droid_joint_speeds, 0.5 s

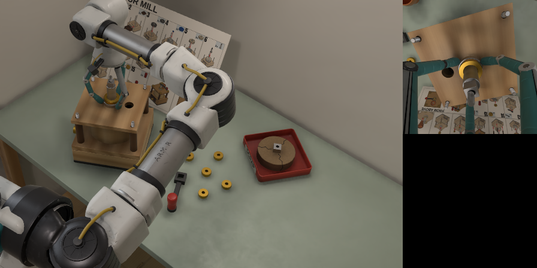R joints 110 9 -93 94 103 -87 18, 560 119 179, 0 1 -100, 39 92 1, 44, tips 0 -28 198, 25 15 199, -24 14 198. Torso joints 262. Camera -316 -581 1272, 61 29 -74, 50 -86 7

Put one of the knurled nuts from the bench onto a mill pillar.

[0.16, -0.03, 0.17, -0.13, 0.16, -0.21, -0.07, 0.67, 0.000, -0.013, 0.002, 0.010, 0.005, 0.000, -0.012, 0.006, 0.000, 0.000]
